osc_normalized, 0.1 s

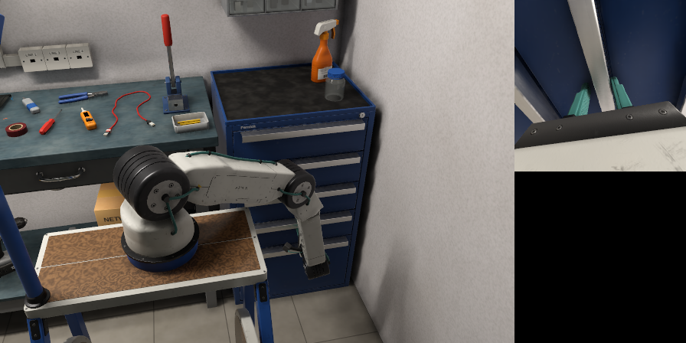R 680 -511 100, 100 0 0, 0 0 100, 38. Camera -590 -104 1258, 81 -16 -57, -20 -98 -1

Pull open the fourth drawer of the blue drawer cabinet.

[-0.004, -0.003, -0.001, 0.000, 0.000, 0.000, 0.76]
